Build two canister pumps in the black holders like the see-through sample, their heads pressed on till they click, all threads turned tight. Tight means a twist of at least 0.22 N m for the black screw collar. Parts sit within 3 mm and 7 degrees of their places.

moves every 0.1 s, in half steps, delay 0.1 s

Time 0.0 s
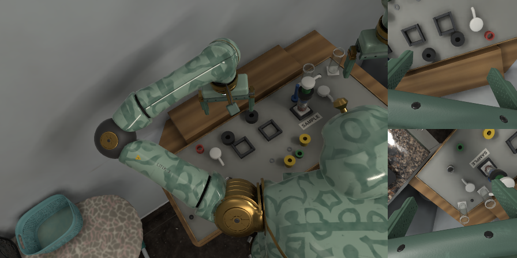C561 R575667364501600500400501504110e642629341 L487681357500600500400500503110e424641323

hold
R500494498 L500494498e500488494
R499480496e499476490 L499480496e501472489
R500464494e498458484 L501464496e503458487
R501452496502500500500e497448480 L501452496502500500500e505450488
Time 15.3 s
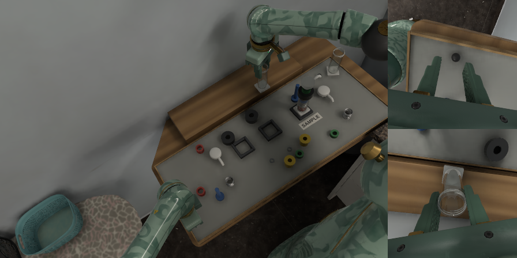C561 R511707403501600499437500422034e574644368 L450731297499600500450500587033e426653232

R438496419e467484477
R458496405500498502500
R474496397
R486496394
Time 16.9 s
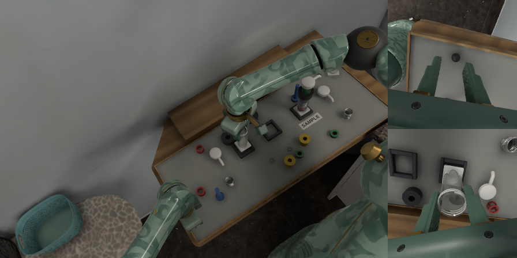C561 R493711351501600499439500421034e563639361 L450731297499600500450500587033e426653232

R498522500 L492512502
R500516500 L496510501
R502516500 L500510500
R502522500500500500500 L500512500
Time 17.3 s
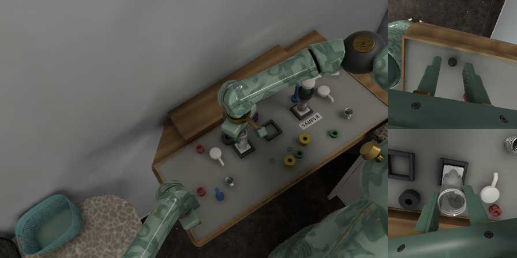C561 R493715352501600499439500421034e562642361 L448734297500600500450500587033e426654232

R500516500 L500514500
R500506500 L502512500
L502508500
L500506500
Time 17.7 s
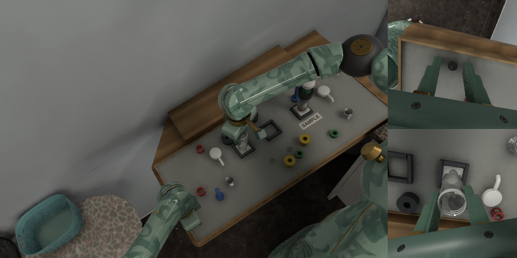C561 R493718352501600499439500421034e562643361 L449736297500600500450500587033e426655233

R500506502
hold
R502506500500498500513 L500500500500500500477
hold
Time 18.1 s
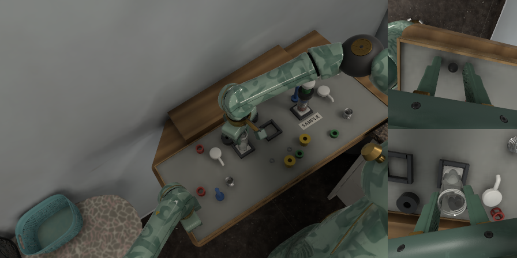C561 R493718352501600499439500421034e562644361 L449737297499600500450500587033e427656233

hold
L500498500
R500492500 L502494500
R500470500 L502472501
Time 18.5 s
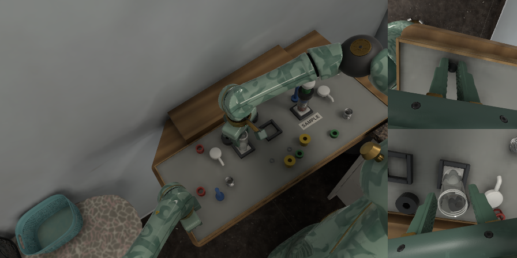C561 R493719352501600499440500420047e562644361 L448737297500600500450500587013e427656233

R502444501e504460501 L505448505e497474497
R511430510e516450506 L517430518
R522430523500502500506 L530424536
R540448546 L542432553
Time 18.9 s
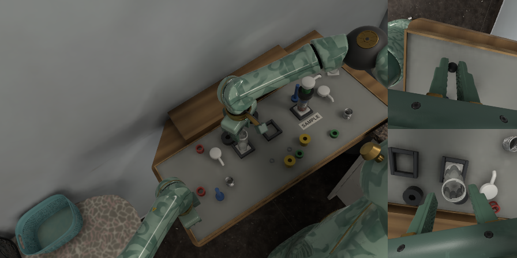C561 R494707353501600500439500420048e565635362 L451725300499600500450500587013e426650236

R556468568 L552446565
R567484578 L557460570
R570494579 L560466574
R570500579500502500500 L560470576502500500500
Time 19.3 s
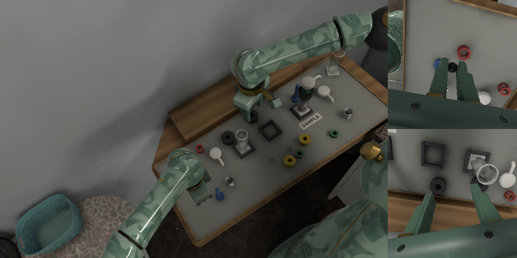C561 R505701366501600499439500421053e576632368 L461715312499600499450500587013e427647250

R569502577 L562474575
R572504575 L562476573
R576502572 L560476574
R579502569500502500500 L560474574
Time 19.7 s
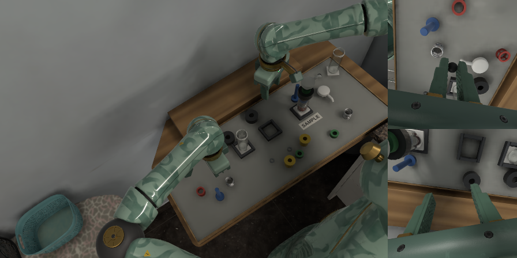C561 R520701383501600499438500421053e591634373 L474709329500600499450500587013e433643270

R582502564 L560474574
R585502559 L559480572
R588502554502502500500 L554488567
R589502552e567498497 L538504546
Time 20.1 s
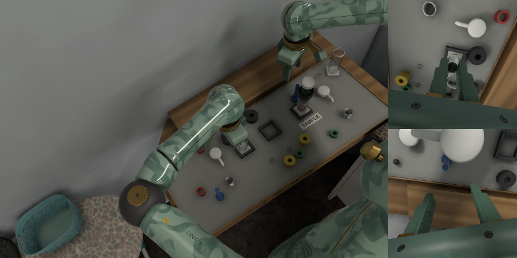C561 R538702398501600499438499422053e606636376 L488704345500600499450501587013e444640288

R593502549e563502496 L520518524
R592502545e561508495 L506516509
R593504543500502498500
R592504545
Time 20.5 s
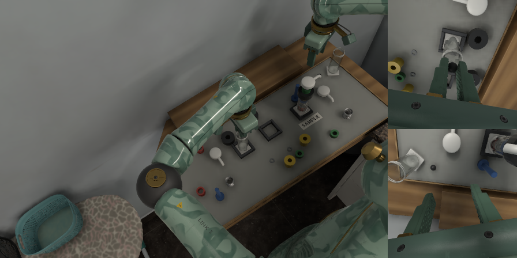C561 R558703409501600499437500422053e621638375 L493706352500600500450500587013e451642294

R587512542
R561522530
R535528516
R514520507
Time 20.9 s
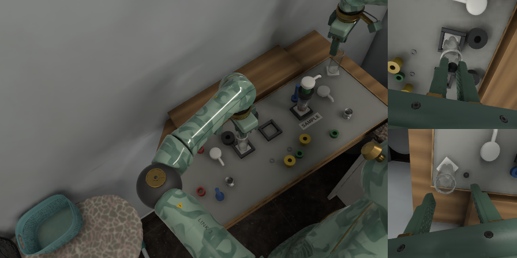C561 R576706418501600498436499423053e631641373 L494706352500600500450500587013e450642294

hold
hold
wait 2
R500498498
hold
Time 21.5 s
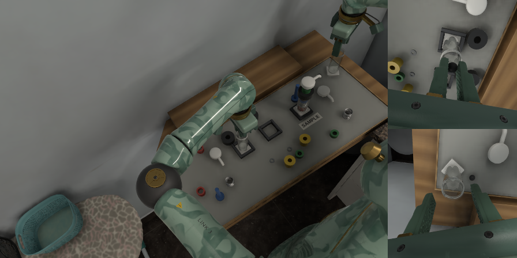C561 R578708419501600499436500423053e632642373 L493706352500600500450500587013e450642294

R500498498
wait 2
R500518498
R500536498
R500534498
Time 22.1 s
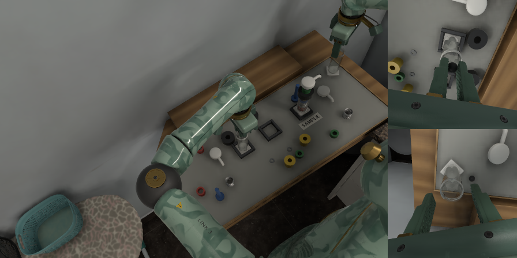C561 R578711419501600499436500423053e632643373 L493706352500600500450500587013e450642294

R500522498 L502500500
R502518500 L504508499
R500520500 L506514499
R500516498 L504514499
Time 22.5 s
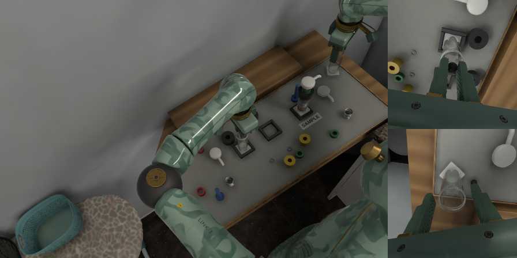C561 R578716419501600499436500423053e631645373 L494708352500600500450500587013e451643295

R500506500 L500510500
hold
R500500498
R501500498500502500476 L501498498500500498513
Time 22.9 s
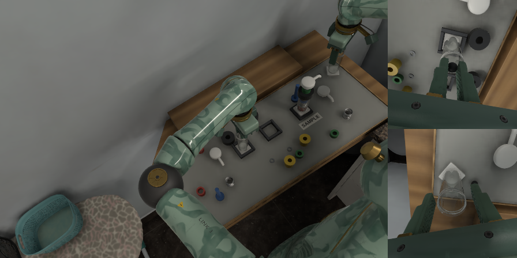C561 R577718419501600499436500423053e631647373 L494709352500600500450500587013e451644295

hold
hold
hold
R498494500 L500496498
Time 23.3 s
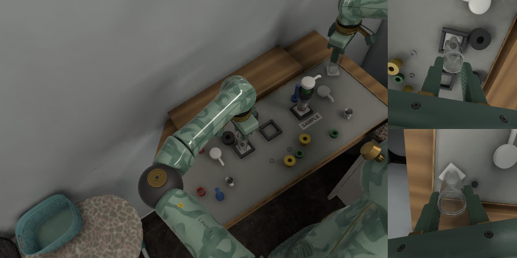C561 R578718418501600499436500423034e631647373 L494709352501600500450501587026e451644295

R494472500500496500500 L495482495
R483450498500494500500 L487470489500500502519
R450446496500490500500 L466478465
R417456498500486500500 L447496443
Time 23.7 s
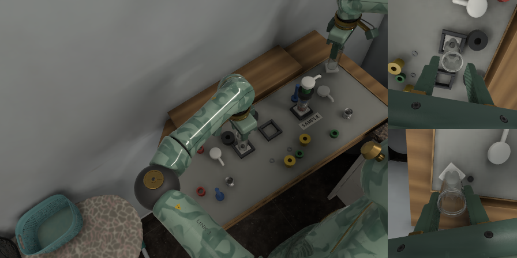C561 R572710419501600499439499420034e628643374 L491705349500600500450500587045e447641291

R396472497500484500500e415484513 L431512433
R390486497500482500500 L427520430
R392494496502482500500 L428522427
R395498491502482501500 L431524429
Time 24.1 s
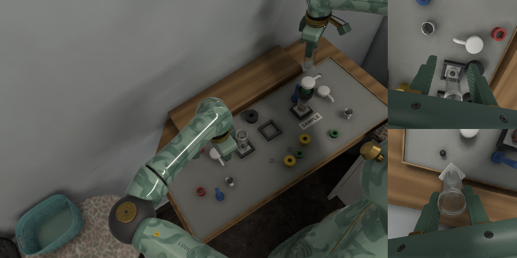C561 R549706418502600498450499413034e606642376 L475709334500600500450500587045e435643274

R398500478500480502500 L433532430
R401500461500480502500 L434542434
R415498439500480500500 L445558444
R432498420500480500500 L456568455498500500500
